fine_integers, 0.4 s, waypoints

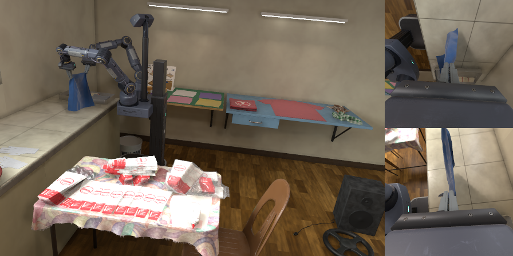R 455 74 310, 2 61 -79, 100 -4 0, 2. L 467 314 311, -2 -34 -94, 100 -5 0, 2. Base. Camera -667 2417 823, 7 -93 -36, -99 -11 8
45523,7428,30983,-18834,-18030,-6428,167,46679,31378,31147,20804,19888,-3665,190,0,0,0

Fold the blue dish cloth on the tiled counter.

45519,7408,30991,-18842,-18017,-6430,14,46669,31362,31155,20809,19887,-3670,24,1,0,0
